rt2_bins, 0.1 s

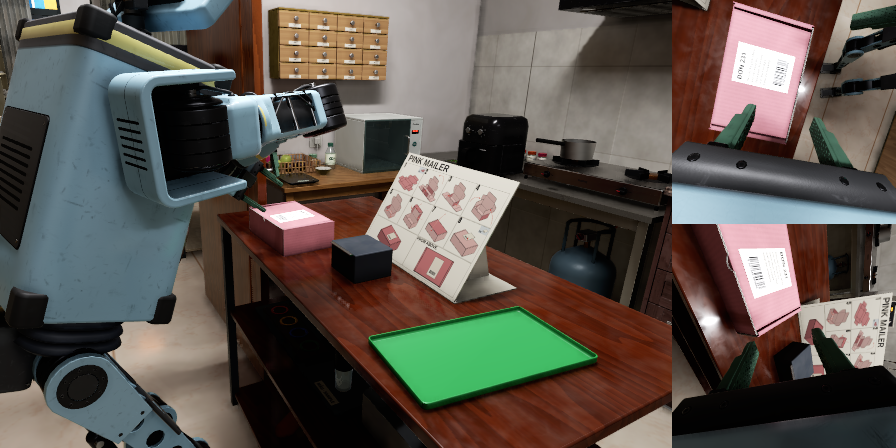R 420 56 176, 76 -17 -62, 60 -15 78, 70. L 520 207 193, -8 -37 -93, -97 24 -1, 70. Base. Camera -310 -872 481, 69 65 -31, 69 -72 2

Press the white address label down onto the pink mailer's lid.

0 128 128 128 128 128 128 94 128 128 128 128 128 128 92 128 128 128
